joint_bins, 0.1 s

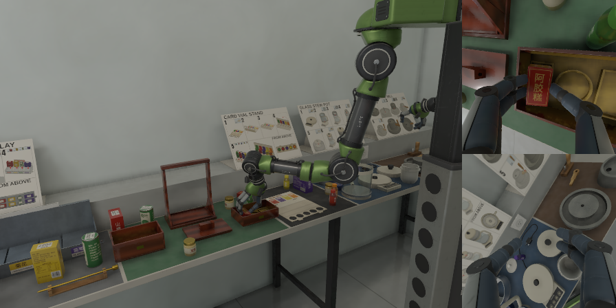R joints 24 5 121 50 -72 99, 609 -339 311, 70 -12 -71, -49 -79 -35, 54, tips 0 -36 145, 12 35 146, -12 35 146. L joints 63 6 90 21 -102 44, 315 623 47, 8 40 -91, 31 -88 -36, 31, tips 0 23 145, 12 -24 146, -12 -24 147. Torso joints 705. Base. Camera -921 849 664, 95 -13 -27, -15 -99 -4

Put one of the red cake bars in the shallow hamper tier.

128 128 128 128 128 128 111 128 128 128 128 128 128 128 128 128 127 130 125 127 126 129 33 128 128 128 128 128 128 128 128 128 128 128 128 128
